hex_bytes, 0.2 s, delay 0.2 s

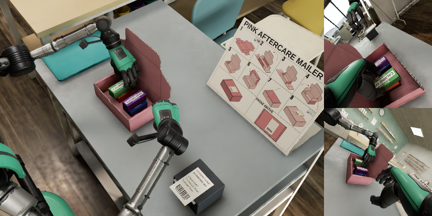R -13 906 680, -6 92 38, -13 -38 91, 45, tips 15 17 124, 21 77 125, 4 76 125, -12 77 121, -27 79 109. L -150 992 937, 1 100 -1, -62 1 78, 37, tips 16 -19 124, 21 -71 126, 4 -70 126, -13 -69 122, -27 -68 109. Base. Camera 1895, 0 78 63, 100 0 0

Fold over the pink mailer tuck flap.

800800800800800800886800800800800800800800800800800800800800800800896A356BB8E07CF6756C68008008008007F38008007F47FA8067F17FB7FF7E4803800800800
